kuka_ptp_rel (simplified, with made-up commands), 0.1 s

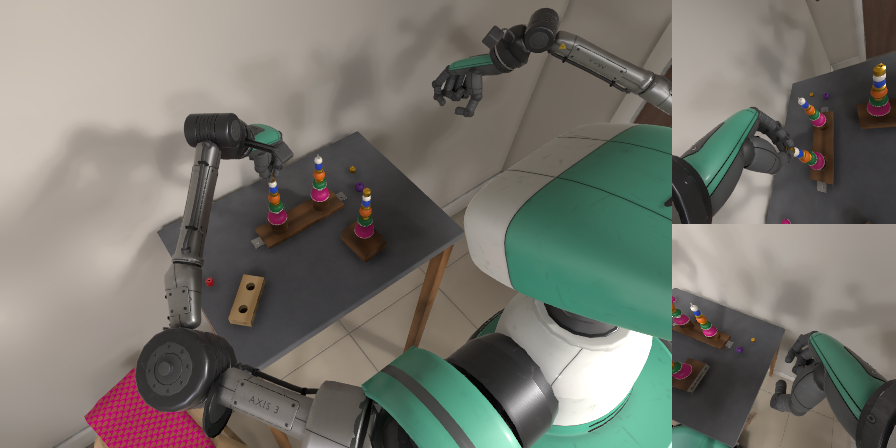R joints 92 79 -65 109 -84 69 -140, 514 -275 208, -12 41 -90, 99 0 -14, 17, tips 17 24 106, 17 69 108, 7 44 74, -10 40 66, -21 39 60. L joints 92 39 -63 84 89 -73 -15, 603 100 187, 1 0 -100, -54 84 -1, 1, tips 15 -39 124, 23 -54 125, 6 -55 125, -10 -40 62, -21 -39 56. Torso joints 189. Base. Camera 39 348 841, 48 -34 -81, -59 -81 -1

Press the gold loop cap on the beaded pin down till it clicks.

R: PTP_REL {A1 0.01, A2 -0.07, A3 -0.01, A4 -0.07, A5 -0.02, A6 0.02, A7 -0.01}
R: GRIP(17.1)
L: PTP_REL {A1 -0.27, A2 0.02, A3 -0.05, A4 0.06, A5 -0.13, A6 0.22, A7 -0.04}
L: GRIP(0.0)
